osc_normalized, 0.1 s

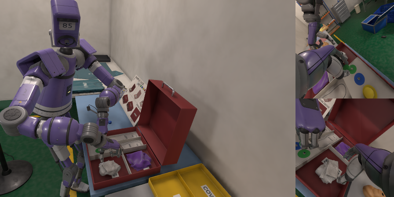R 461 -311 118, -1 0 -100, 68 74 -1, 70, tips 15 4 125, 23 89 126, 6 90 126, -10 40 66. L 351 -197 100, 0 0 -100, -39 92 1, 17, tips 16 -30 124, 24 -63 125, 6 -62 125, -10 -43 56. Base. Camera 728 -968 806, -15 89 -44, 97 21 10

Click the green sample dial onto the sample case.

[0.000, 0.000, 0.000, 0.000, 0.000, 0.000, -0.47, 0.000, 0.000, 0.000, 0.000, 0.000, 0.000, 0.000, 0.000, 0.000, 0.000, 0.000, 0.000, 0.001, -0.012, -0.063, 0.000, 0.000, 0.000, 0.95, 0.000, 0.000, 0.000, 0.000, 0.000, 0.000, 0.000, 0.000, 0.000, 0.000, 0.000, 0.000, 0.000, 0.000, 0.000]
